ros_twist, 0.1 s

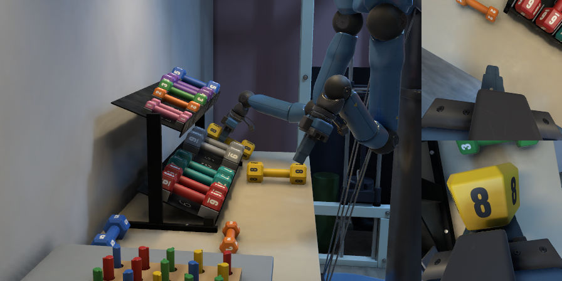R 548 -478 74, 51 -10 -86, -19 -98 0, 37. L 367 400 212, 47 10 -88, 20 -98 0, 0. Base. Camera 664 1928 587, -3 -98 -21, -100 3 0

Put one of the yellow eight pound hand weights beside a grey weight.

right_twist: {linear: {x: -0.048, y: 0.008, z: 0.053}, angular: {x: -0.11, y: -0.57, z: 0.01}}
right_gripper: {position: 0.027}
left_twist: {linear: {x: 0.000, y: 0.000, z: 0.000}, angular: {x: 0.00, y: 0.00, z: 0.00}}
left_gripper: {position: 0.000}
cmd_vel: {linear: {x: 0.000, y: 0.000}, angular: {z: 0.00}}
